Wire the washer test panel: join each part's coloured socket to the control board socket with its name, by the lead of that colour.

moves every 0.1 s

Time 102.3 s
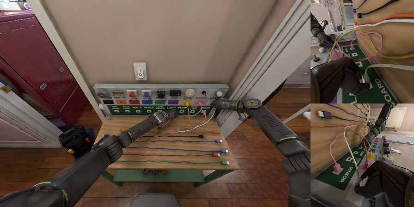C545 R602622368501561579400499502009t514525604i513554605m506538553r491536547l482535543e615585262 L532647368502559581400501501010t513477604i513444605m505464559r492466553l482467548e455603285 E500545

R499499481496499499500 L499499482495500501500m500500502r500500502l500500501
R499499480496498499500 L498498480495500501500t500501500i499500500l501501502
R498498485t500499500m500500501r500499501l500500501 L499499485496500500500i500501500m500500502r500500502
Rt500498500m500499504r500500503 Lm500500502r500500502
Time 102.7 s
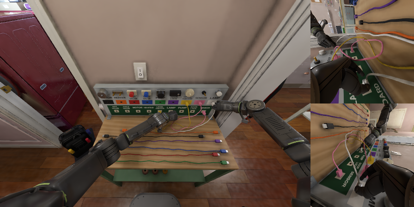C545 R602622363500564577400500500010t514524604i513555605m506538553r491535548l482535543e618583258 L531647363501563577400500501013t513478604i512443605m505464561r492466555l482468549e452605284 E500545

Rt499498500i500501500m500500505r500499503l501498503
Rm500500505r500499506l500499503 Ll500499501
Rm500500502l501498503
Rm499500502l501498503
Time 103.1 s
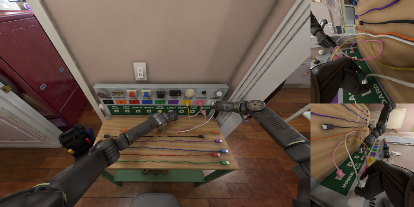C545 R601623362500564577400500500012t513523604i513556605m506537558r492534553l482533547e618583257 L531647363501564577400500501012t513478604i513443605m505464562r492466556l482467550e452605283 E500545

R500499499t500503500i500496500m499499504r500500503l501499503 L499498499t500495500i500504500
R500499500501501500500 L499498500500501501500
R500499501i500496500r500500501 L499498501i500504500
R499499501t499503501i500496500 L499499501t500496500i500504500
